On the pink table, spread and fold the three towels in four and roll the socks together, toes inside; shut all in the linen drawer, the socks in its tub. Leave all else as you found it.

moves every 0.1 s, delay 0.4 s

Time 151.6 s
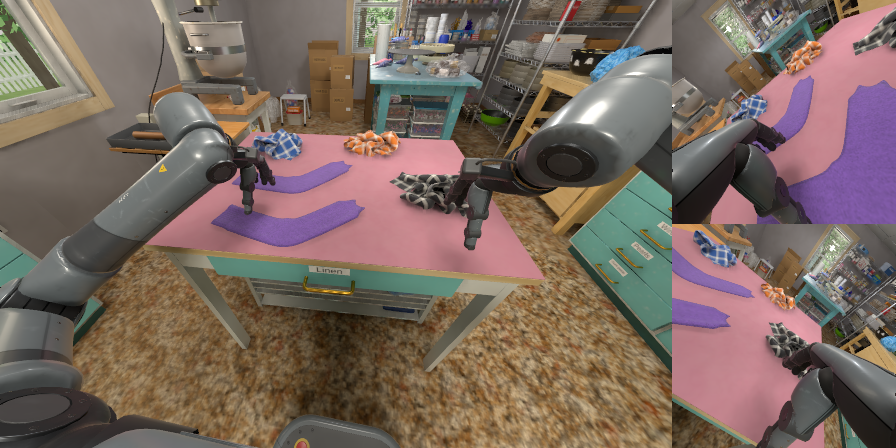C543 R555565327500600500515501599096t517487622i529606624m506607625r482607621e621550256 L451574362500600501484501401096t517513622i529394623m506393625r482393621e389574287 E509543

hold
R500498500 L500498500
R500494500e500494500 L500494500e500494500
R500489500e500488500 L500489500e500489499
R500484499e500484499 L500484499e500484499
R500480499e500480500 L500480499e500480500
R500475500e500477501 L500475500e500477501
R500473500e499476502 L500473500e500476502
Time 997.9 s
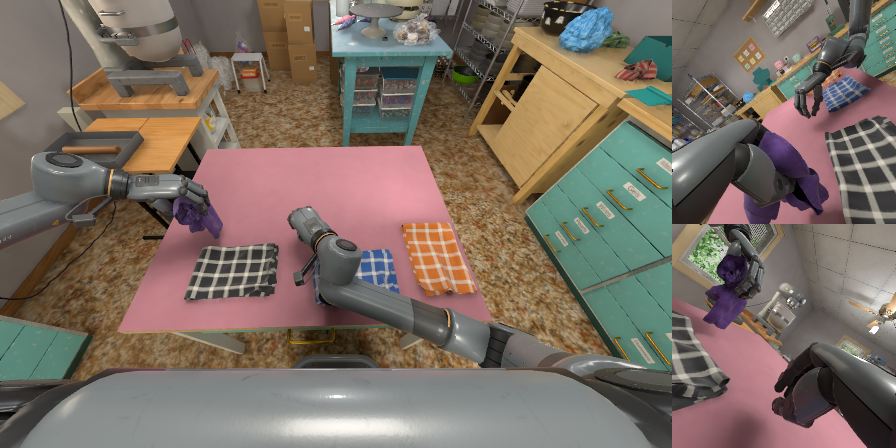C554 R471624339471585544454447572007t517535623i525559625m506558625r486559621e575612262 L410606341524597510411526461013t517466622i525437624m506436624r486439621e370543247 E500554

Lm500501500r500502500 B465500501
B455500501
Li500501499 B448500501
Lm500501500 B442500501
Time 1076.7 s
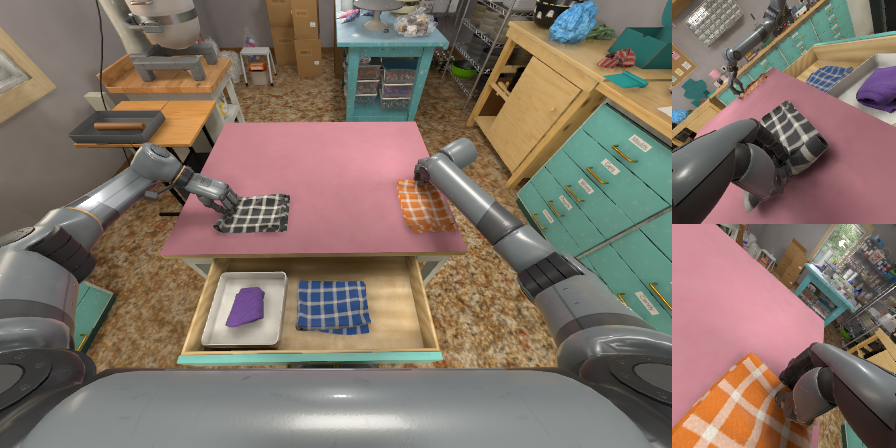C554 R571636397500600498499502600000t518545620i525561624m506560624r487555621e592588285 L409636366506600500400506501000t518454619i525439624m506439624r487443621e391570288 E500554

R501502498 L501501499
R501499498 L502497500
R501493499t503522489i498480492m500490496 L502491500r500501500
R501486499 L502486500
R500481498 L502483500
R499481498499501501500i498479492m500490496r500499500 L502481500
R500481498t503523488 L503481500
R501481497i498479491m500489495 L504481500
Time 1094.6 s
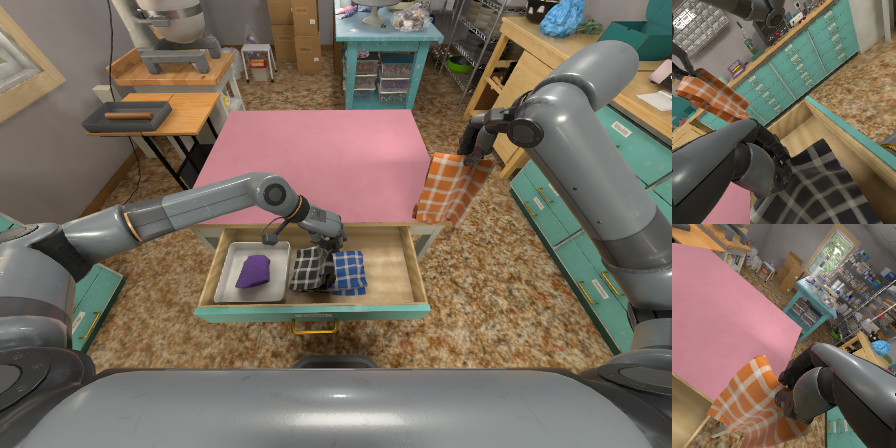C554 R571577353501600499497501600000t518544621i525560625m506560625r487553621e614576265 L494625326505600500400505500000t518453620i525438625m506439625r487446621e392570288 E500554

L509508500
L509508499500500501500
L509508499500500502500
L509508500
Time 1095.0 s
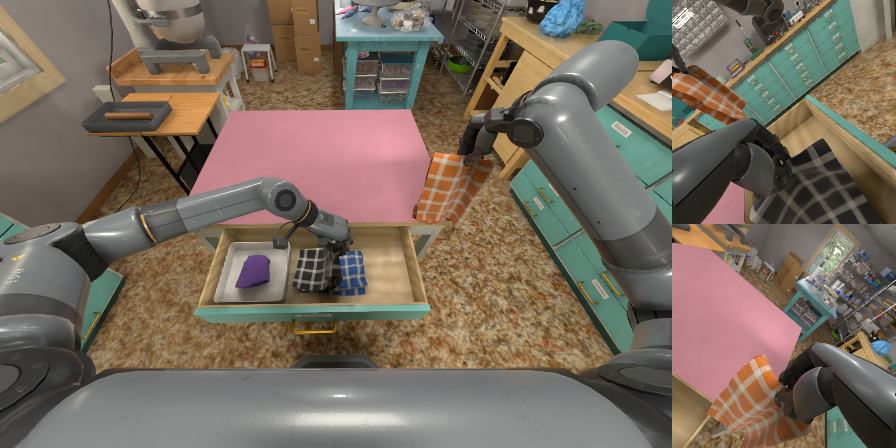C554 R571577353501600499497501600000t518544621i525560625m506560625r487553621e614576265 L498629326505600500400505500000t518453620i525438625m506439625r487446621e395572291 E500554

L509509500500500501500
L508508500500500502500
L507507500
L505505500
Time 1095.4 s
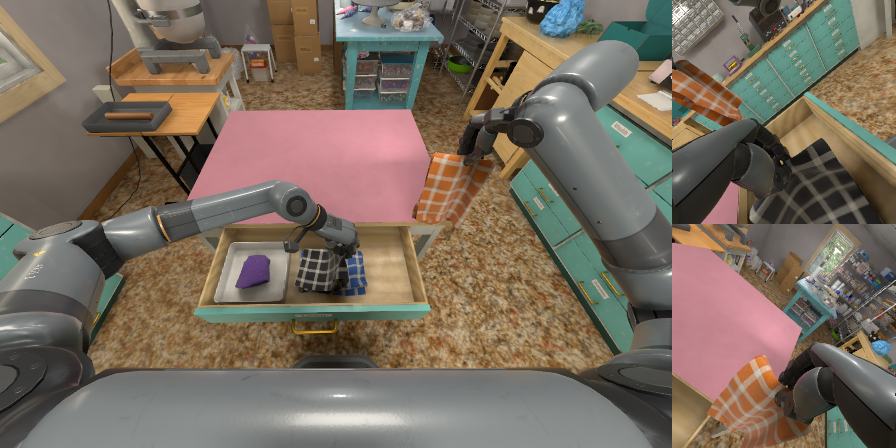C554 R571577353501600499497501600000t518544621i525560625m506560625r487553621e614576265 L502632326502600500400502500000t518453620i525438625m506439625r487446621e399574293 E500554

L503503499500500501500
hold
L501500500
hold
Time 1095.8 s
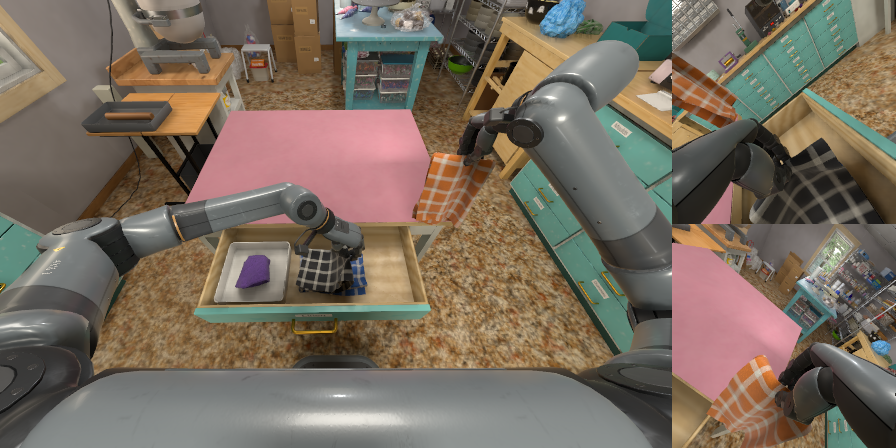C554 R571577353501600499497501600000t518544621i525560625m506560625r487553621e614576265 L506636326501600500400501500000t518453620i525438625m506439625r487446621e402575295 E500554

L500500500
hold
L500501500
L502502500
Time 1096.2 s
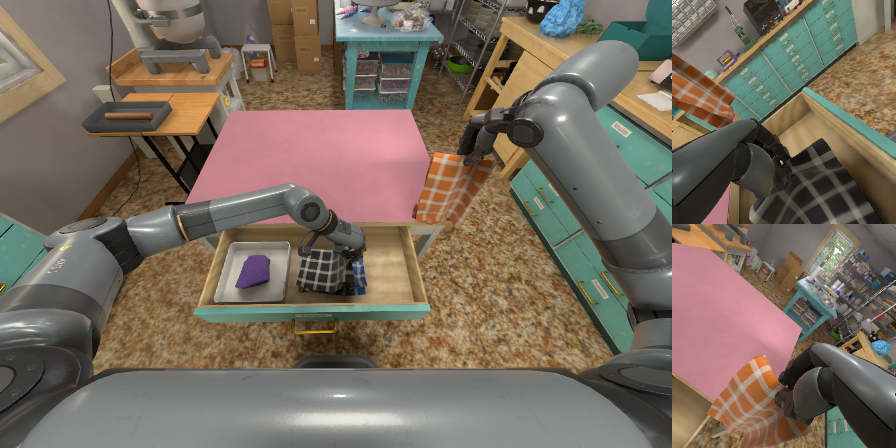C554 R571577353501600499497501600000t518544621i525560625m506560625r487553621e614576265 L506637326500600500400500500000t518453620i525438625m506439625r487446621e403575296 E500554

L505503500
L507504500500500501500
L509506500
L510507500500500501500
L510507500500500502500
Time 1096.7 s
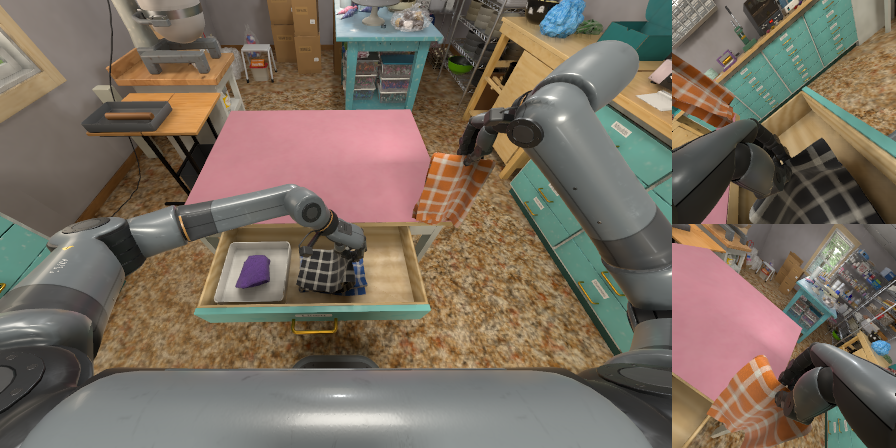C554 R571577353501600499497501600000t518544621i525560625m506560625r487553621e614576265 L507638326500600500400500500000t518453620i525438625m506439625r487446621e404576296 E500554

L509508500500500502500
L510509500500500502500
L509509501501500502500
L509509500
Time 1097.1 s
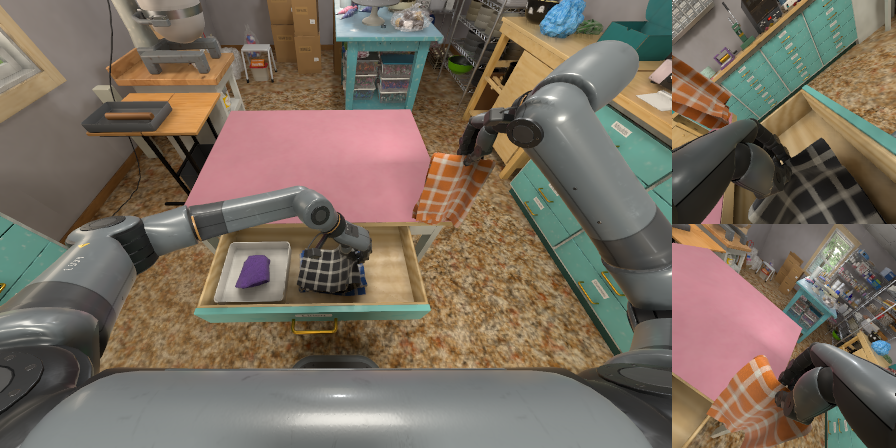C554 R571577353501600499497501600000t518544621i525560625m506560625r487553621e614576265 L511641326497600500400497500000t518453620i525438625m506439625r487446621e409577298 E500554

L509509500500500502500
L508509500
L508509500500500502500
L508510500500500502500
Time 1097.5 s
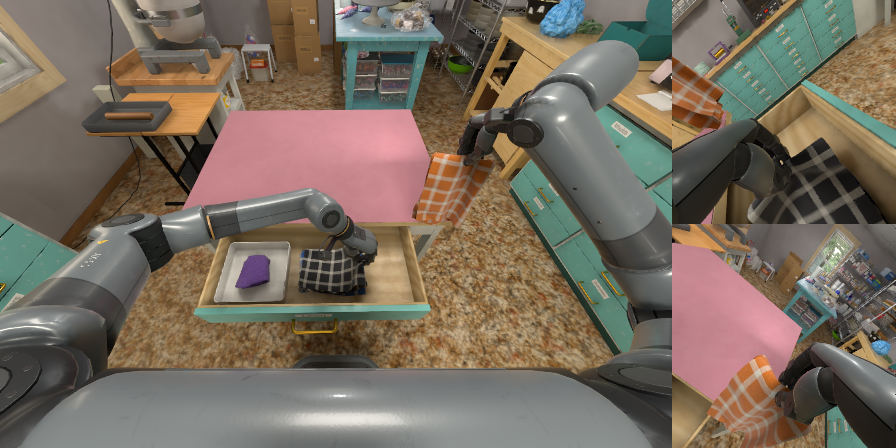C554 R571577353501600499497501600000t518544621i525560625m506560625r487553621e614576265 L516645326495600500400495500000t518453620i525438625m506439625r487446621e414579300 E500554

L507510501500500502500
L507511500501500502500
L506511500501500502500
L506511500500500502500
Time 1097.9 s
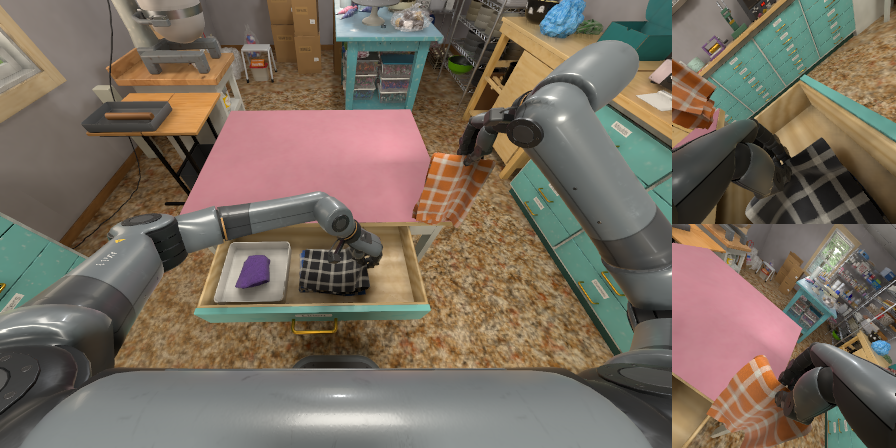C554 R571577353501600499497501600000t518544621i525560625m506560625r487553621e614576265 L519649326491600500400491500000t518453620i525438625m506439625r487446621e419580301 E500554

L505512501500500502500
L504511500500500502500
L502510499
L501509500
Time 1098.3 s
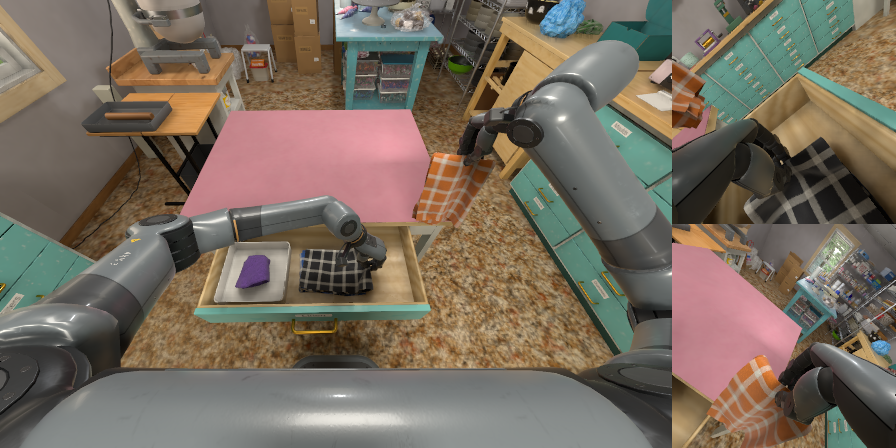C554 R571577353501600499497501600000t518544621i525560625m506560625r487553621e614576265 L522654326488599500401488500000t518453620i525438625m506439625r487446621e424582302 E500554

L501506500
L500503500
L500501500
hold
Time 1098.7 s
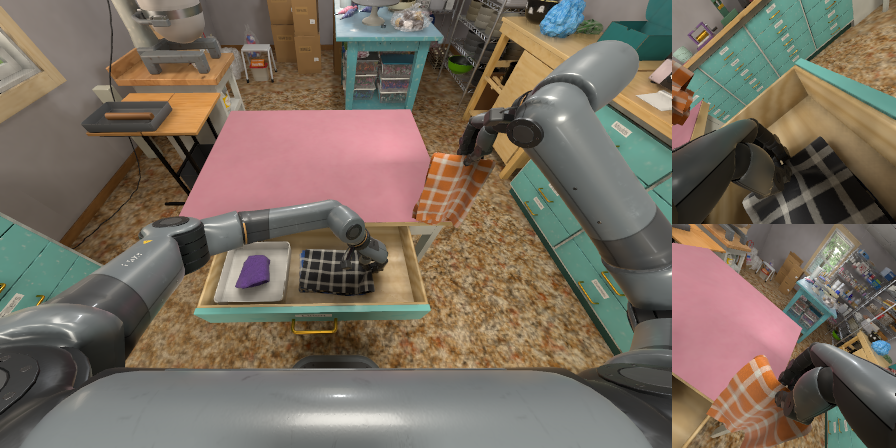C554 R571577353501600499497501600000t518544621i525560625m506560625r487553621e614576265 L523659326486599500401486500000t518453620i525438625m506439625r487446621e427584302 E500554

hold
L501501500t503479488i498521491
L501502500t502487494i499516494m500509496r500498500
L501501500t500504501i500506498m500502498r499493500
L502500500t499513503i500501499m500500499
L502499500t499520503i500496499m500495499r499492499
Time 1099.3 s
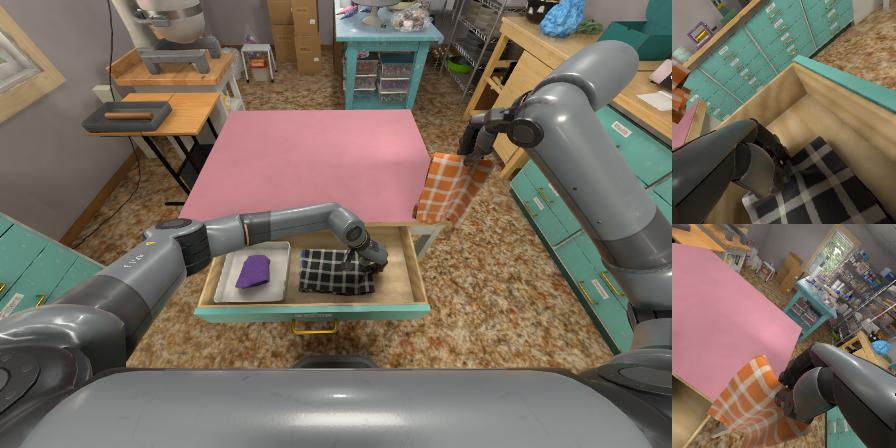C554 R571577353501600499497501600000t518544621i525560625m506560625r487553621e614576265 L523660326486599500401486500000t518453620i525438625m506439625r487446621e428584302 E500554

L502498500t499515503i500497500m500498500r500497500
L503496500t500511501i501493500m500494500r499493500
L503494499t500503500i500497500m500497500r500496500
L503492499t500505500i501493501m500493500r499492500
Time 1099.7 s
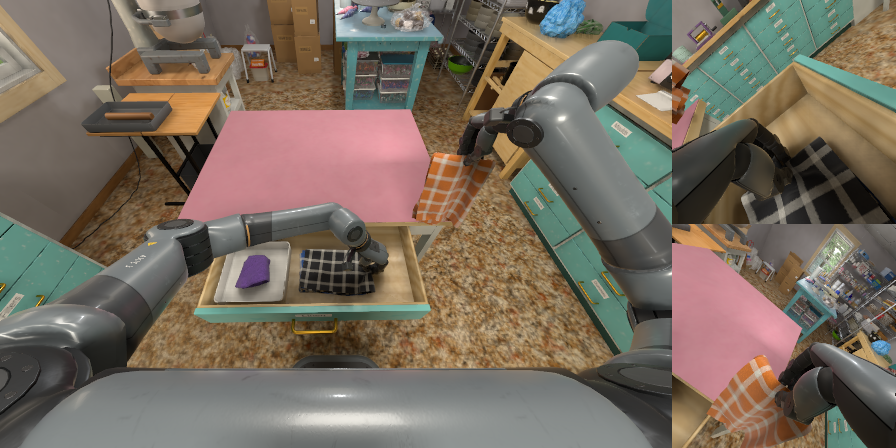C554 R571577353501600499497501600000t518544621i525560625m506560625r487553621e614576265 L524660326486599500401486500005t517461622i525440624m506440624r486440621e428584302 E500554

L502490500t500501500i500498501m500497500r500497500
L501488500t500505500i500495500m500494500r499494500
L501487500
L500486500500500499500
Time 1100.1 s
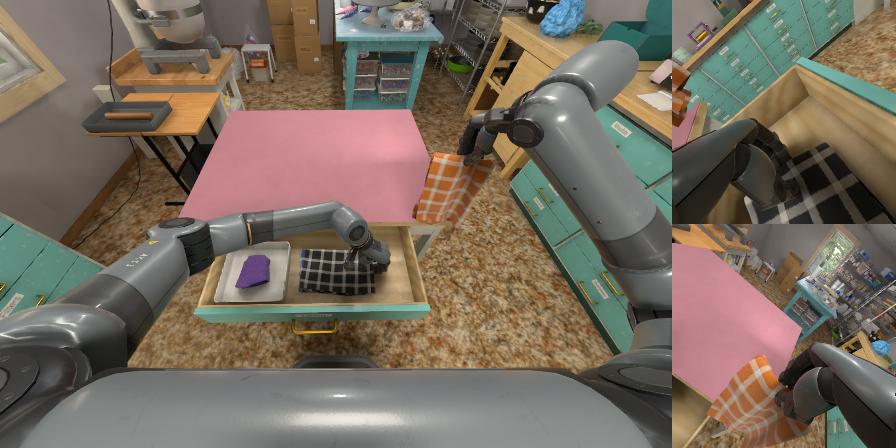C554 R571577353501600499497501600000t518544621i525560625m506560625r487553621e614576265 L525658326486599500401486500024t517474624i525433624m506434624r486434621e429583302 E500554

L499486500500500498500
L497482500500500498500
L494477500500500497500
L489473500500500495500
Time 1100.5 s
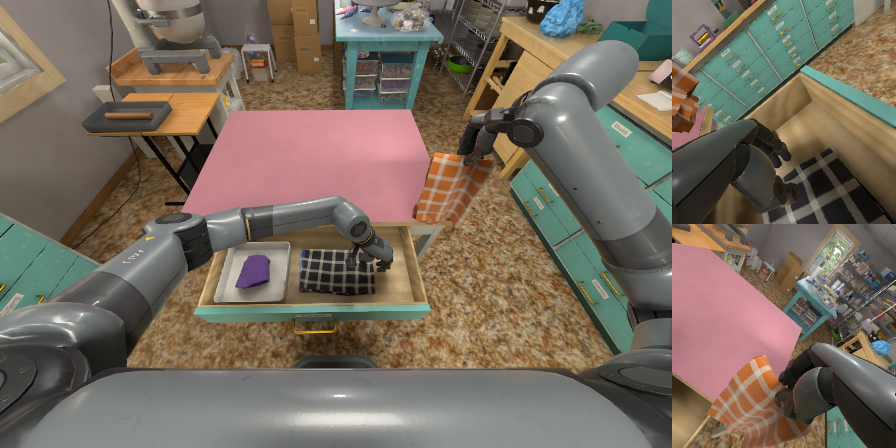C554 R571577353501600499497501600000t518544621i525560625m506560625r487553621e614576265 L526653326486599500401486500034t517479624i526428624m506427624r485427621e428581304 E500554

L484473500500500495500
L479477501499500496500
L475482501499500496500
R500500500500498500500 L472485501500499496500
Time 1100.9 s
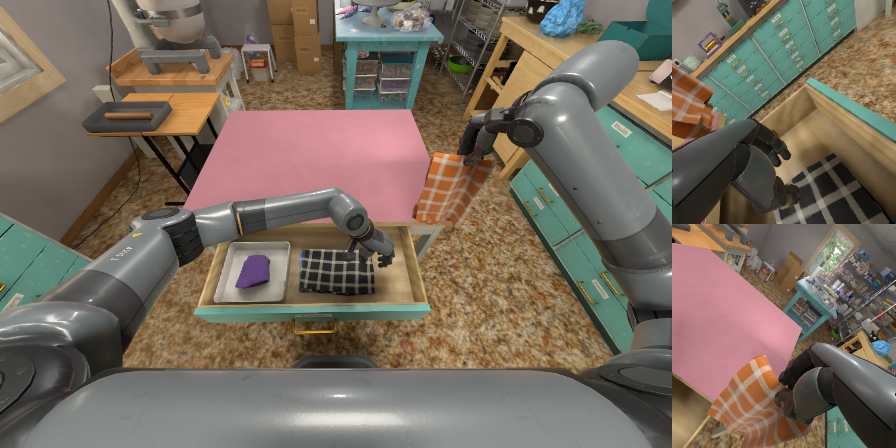C554 R571577353500600499497501600000t518544621i525560625m506560625r487553621e614576265 L524644326491600501400491500036t517479624i526427624m506427624r485427621e421578303 E500554

R499499499501497500500 L470487501500499497500
R498499498501495500500 L469489501499499497500
R498499498501493500500 L469491501499499498500
R499500497501492500500 L468492501500498498500
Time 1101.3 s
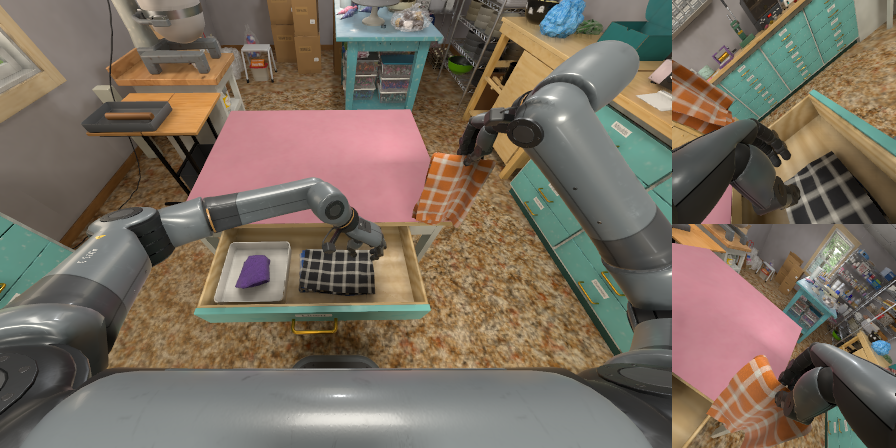C554 R571577353500600499497501600000t518544621i525560625m506560625r487553621e614576265 L514634327498600500400498500036t517479624i526427624m506427624r485427621e408575299 E500554

R498499497501491501500 L468491501500498498500
R497499497501490501500 L469492501500499498500
R497499497501490500500 L469493501499499498500
R497499497501491500500 L468494501499498499500
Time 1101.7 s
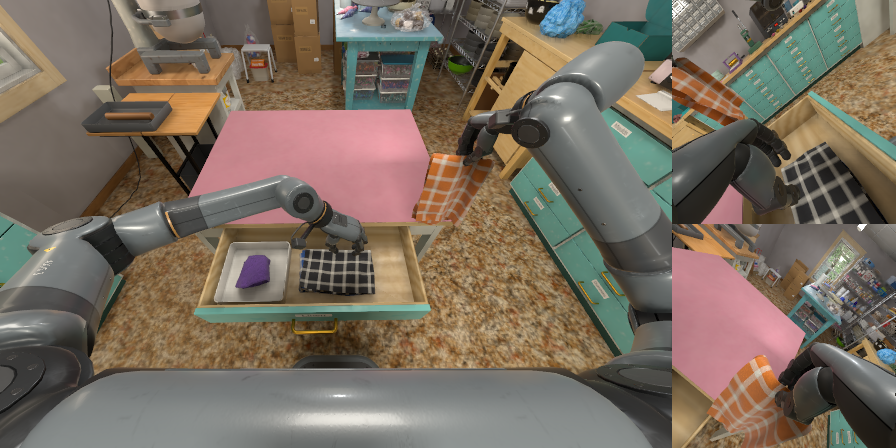C554 R570576353501600500488500599000t518544621i525560625m506560625r487553621e614577263 L501629327502600501400502498036t517479624i526427624m506427624r485427621e396572291 E500554

R496499496501491501500 L468494500500498499500
R496499496501491501500 L468494499500498498500
R496499496501491500500 L468494500500498499500
R496499496501490500500 L468495500500498499500
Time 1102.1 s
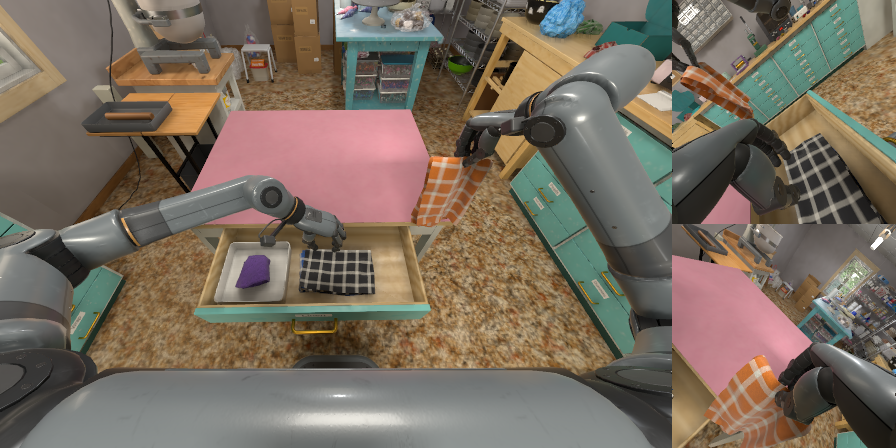C554 R569576352500600502474498596000t518544621i525560625m506559624r487553621e614578262 L487626328506600500400506495036t517479624i526427624m506427624r485427621e386568282 E500554

R495500496500490501500i498478491 L468496499500498499500
R495500496500491501500 L468496499500498499500
R496499497501492501500m500490496r500499500 L470496499499498499500
R498499498500495500500 L482498499
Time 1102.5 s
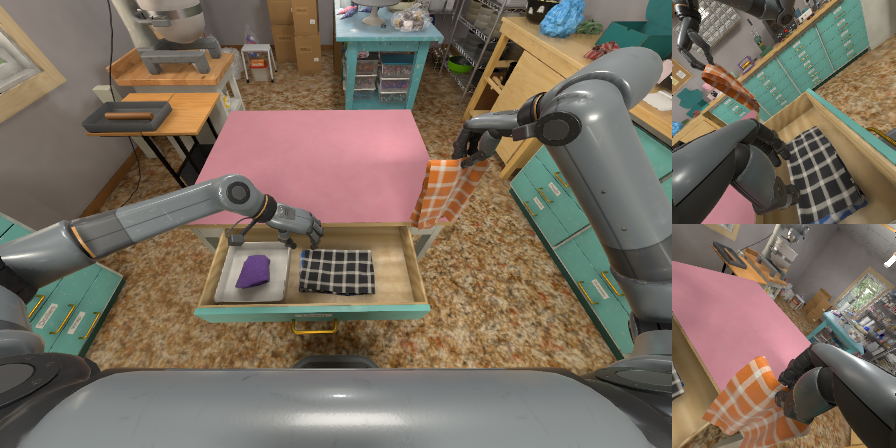C554 R567576350499600504460496592000t518545621i525560625m506559624r487553621e614579261 L472623328508600501401508492036t517479624i526427624m506427624r485427621e378563272 E500554

R499500499500498500500t503524487 L494500500500499500500
Rt503525487
hold
hold
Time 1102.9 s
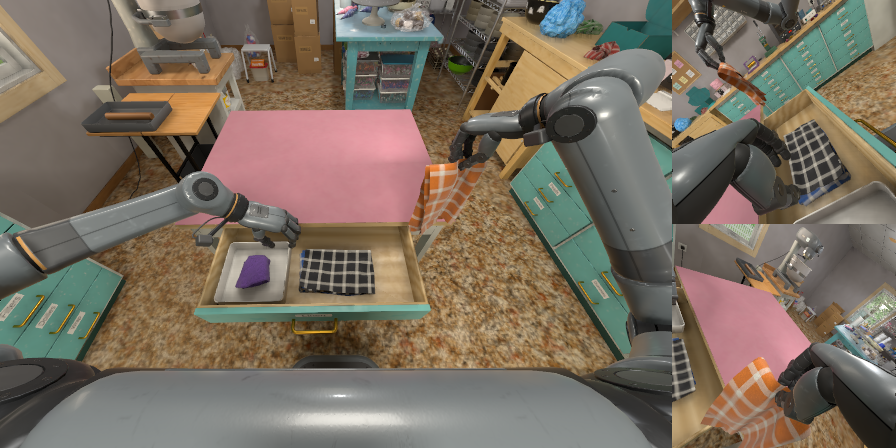C554 R565575348497600504449495586000t518545621i525559625m506558624r487553621e614580261 L459621327509600501401509489036t517479624i526427624m506427624r485427621e374559264 E500554

R499500498500497500500i498478490m500490495r500499500 L492499499
R497500497500493500500 L478497499500498499500
R495499496500491501500 L469497499500497499500
R493499495500491501500 L467497499500497499500
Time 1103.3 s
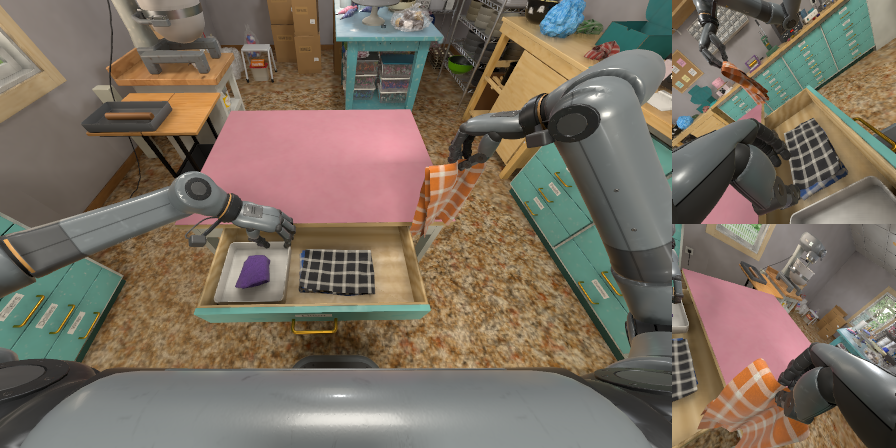C554 R565576348497600504448495585000t518545621i525559625m506558624r487552621e614580261 L459621327509600501401509489036t517479624i526427624m506427624r485427621e374559264 E500554

R493500495500491500500 L467497499500497499500
R494500496501491500500 L467498499500497499500
R494500496501491501500 L468498499500497499500
R493500495500490501500 L468497499500496499500
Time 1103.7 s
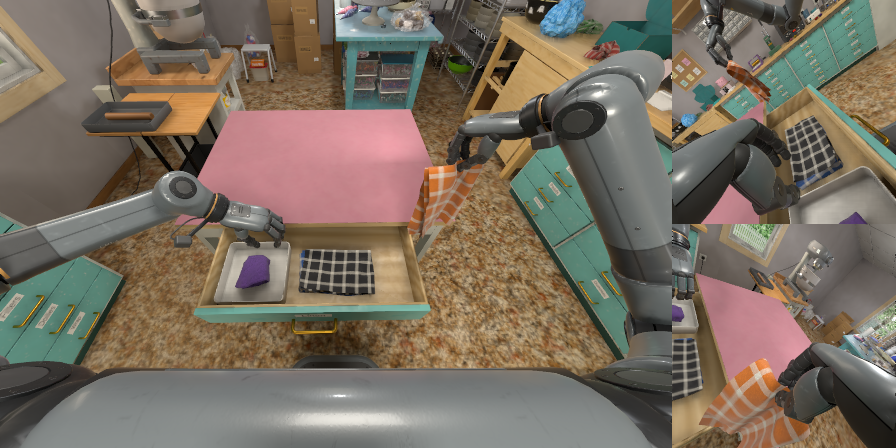C554 R563576347496600504439494579000t518545621i525559625m506558624r487551621e613581261 L449620327510599502402511486036t517479624i526427624m506427624r485427621e371553257 E500554

R492499495500490501500 L467498498500496499500
R491500495500491501500 L467499498500496500500
R491500494500491500500 L470499498500496500500
R492500494500490500500 L473498499500497500500
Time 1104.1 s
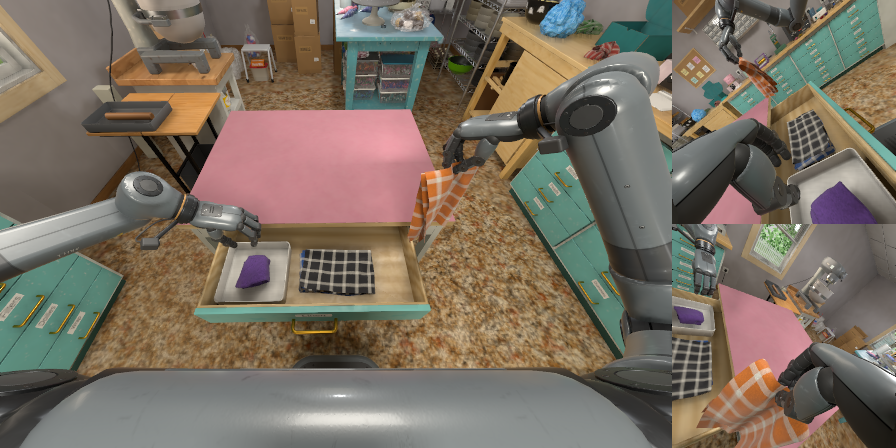C554 R560576345495600505429493570000t518545621i525559625m506558624r487551621e613581262 L434619327512599502403513481036t517479624i526427624m506427624r485427621e370546249 E500554

R491499494500490501500 L479499499500497500500
R491500494500491501500 L485500499
R491500494500491501500 L491500500500499500500
R490500494500490501500
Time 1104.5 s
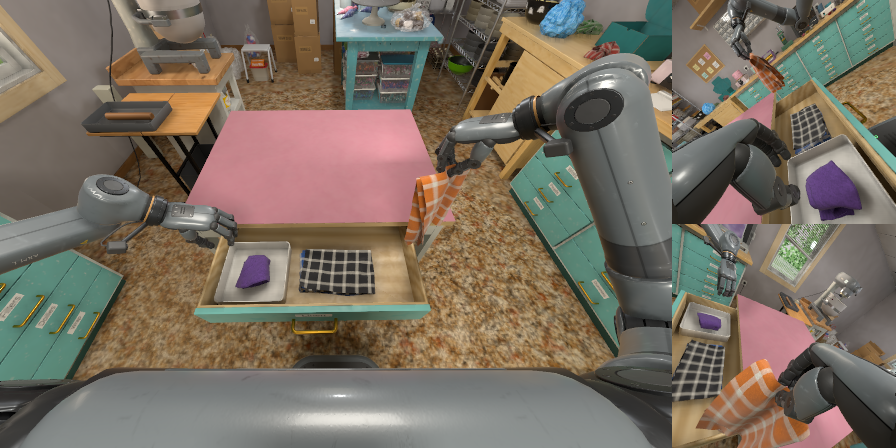C554 R556576342494600504419493558000t518545621i525559625m506558624r487551621e612582263 L421618326513599503404514475036t517479624i526427624m506427624r485427621e370539245 E500554

R490500493500490500500
R490500492500491500500
R489500492500491501500
R488501492500491501500
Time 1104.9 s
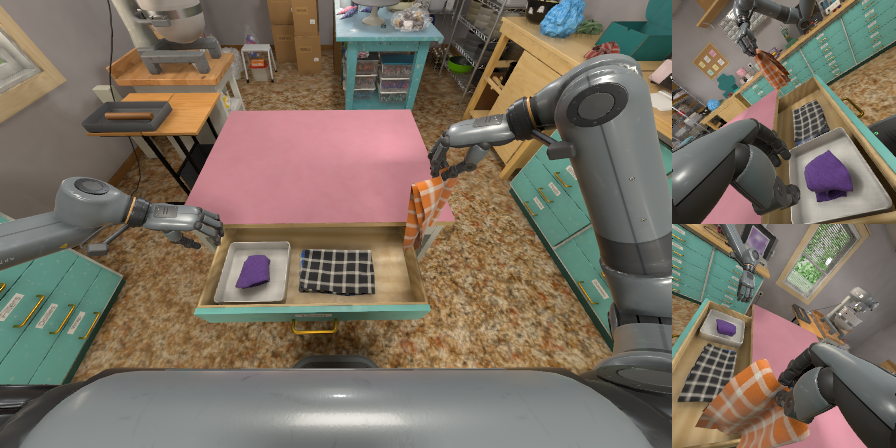C554 R552576340492600504412491546000t518545621i525559625m506558624r487551621e611582265 L415618326513599504405514473036t517479624i526427624m506427624r485427621e370537245 E500554

R487502491500491501500
R487503490500490501500
R487503490500490501500
R487503491500491500500
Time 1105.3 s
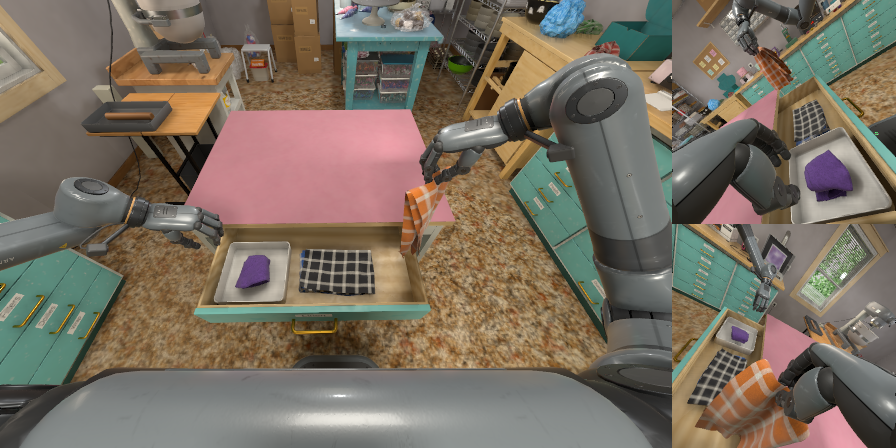C554 R547576336491600503406491532000t518545621i525559625m506558624r487551621e610583267 L415618326513599504405514473036t517479624i526427624m506427624r485427621e370537245 E500554

R487504491500491500500
R486506491500491501500
R486508492500492501500
R488509493500494500500
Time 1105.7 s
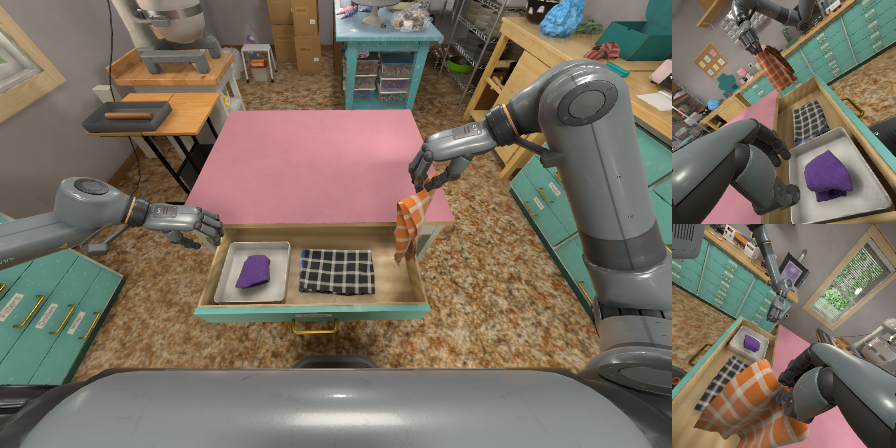C554 R542577332490599502402490518000t518545621i525559625m506558624r487551621e608584269 L415618326513599504405514473036t517479624i526427624m506427624r485427621e370537245 E500554

R489511495500495499500
R490514496500496499500
R492515497500497499500
R494516497500498499500
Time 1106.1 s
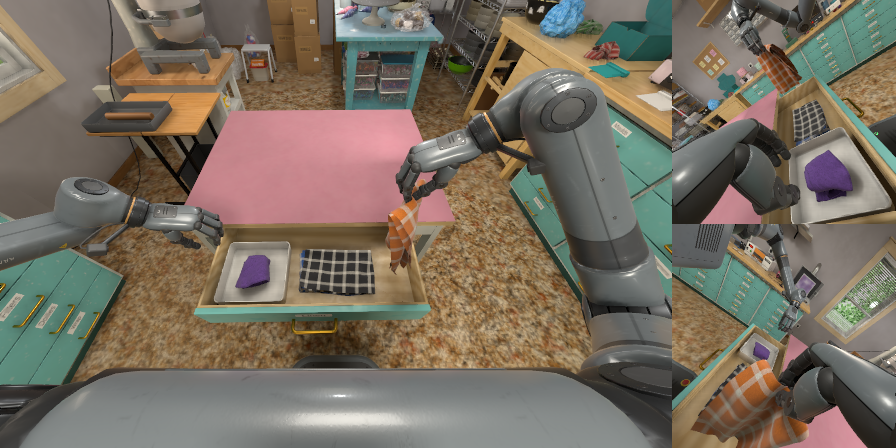C554 R536580328489599501401489506000t518545621i525559625m506558624r487551621e606585270 L415618326513599504405514473036t517479624i526427624m506427624r485427621e370537245 E500554

R496516498500499499500
R497517499
R497516499500500499500
R498514499500500498500
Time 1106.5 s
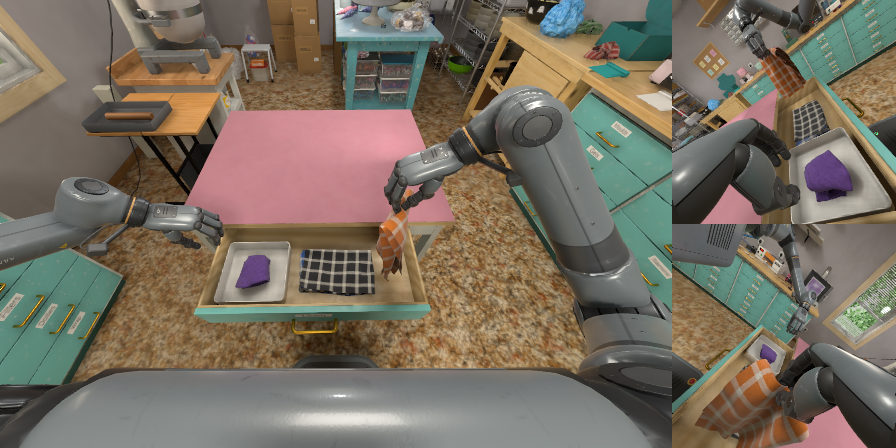C554 R532586327491600500400491500000t518545621i525559625m506558624r487551621e605587269 L415618326513599504405514473036t517479624i526427624m506427624r485427621e370537245 E500554

R499511499500500498500
R500508500
R500504500500500499500
hold
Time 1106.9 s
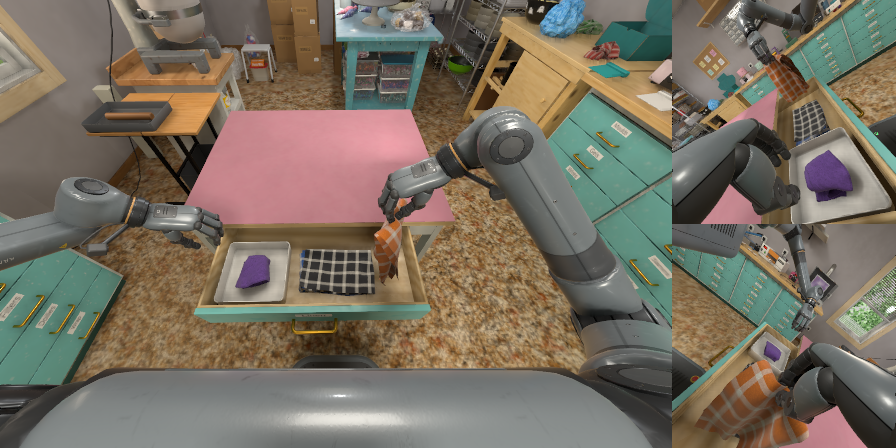C554 R530594326493600500400493500000t518545621i525559625m506558624r487551621e605589267 L415618326513599504405514473036t517479624i526427624m506427624r485427621e370537245 E500554

R500500500
hold
hold
hold
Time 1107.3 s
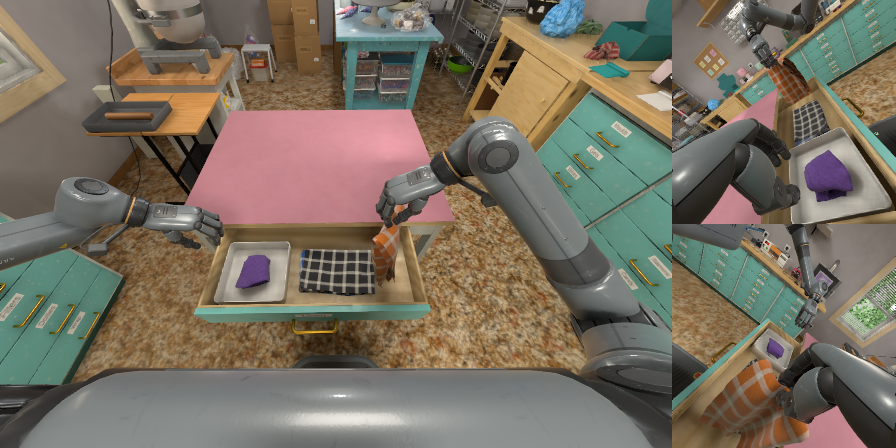C554 R530597326495600500400495500000t518545621i525559625m506558624r487551621e605589266 L415618326513599504405514473036t517479624i526427624m506427624r485427621e370537245 E500554

hold
hold
hold
hold
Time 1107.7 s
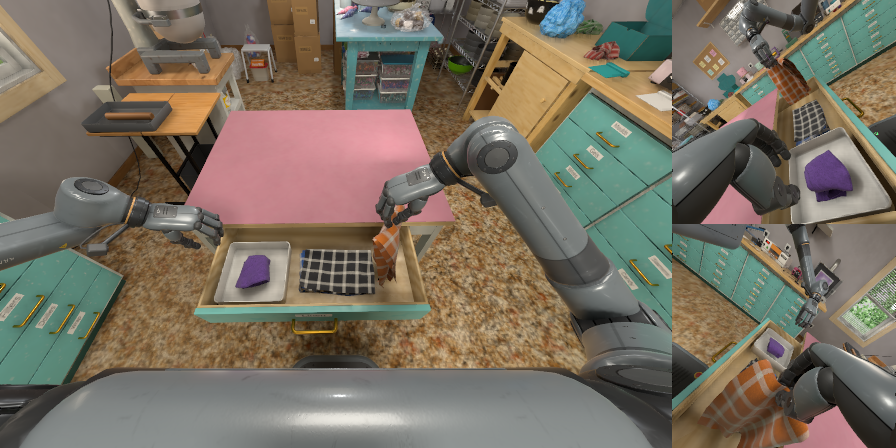C554 R530597326495600500400495500000t518545621i525559625m506558624r487551621e605589266 L415618326513599504405514473036t517479624i526427624m506427624r485427621e370537245 E500554

hold
hold
hold
R499502500
R498504500e497505499
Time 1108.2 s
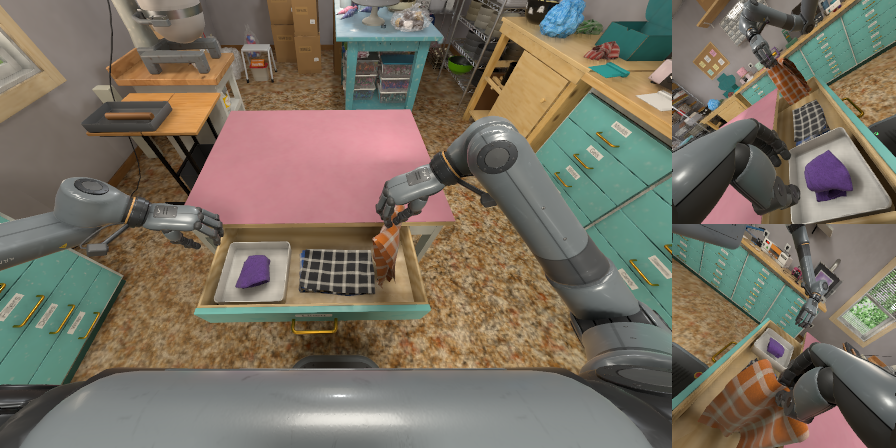C554 R530597326495600500400495500000t518545621i525559625m506558624r487551621e605589266 L415618326513599504405514473036t517479624i526427624m506427624r485427621e370537245 E500554

R498507500
R497509500
R497511500
R496512500
R497512500
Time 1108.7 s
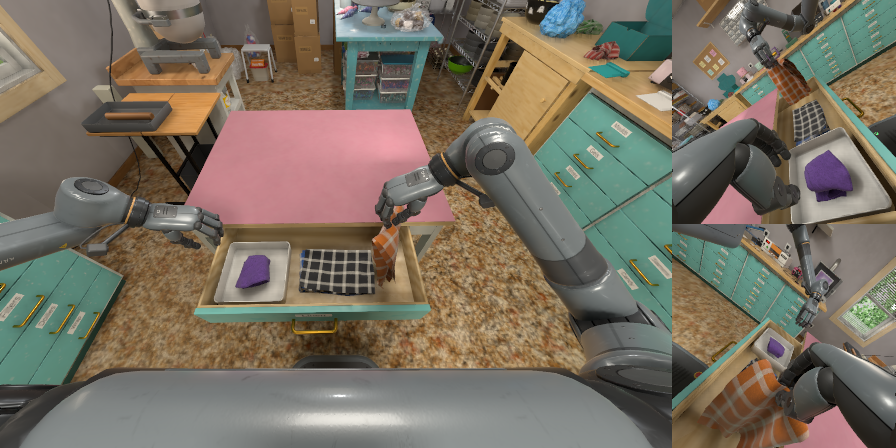C554 R529598326495600500400495500000t518545621i525559625m506558624r487551621e604591266 L415618326513599504405514473036t517479624i526427624m506427624r485427621e370537245 E500554

R497512500
R494510500
R492508500
R490506500
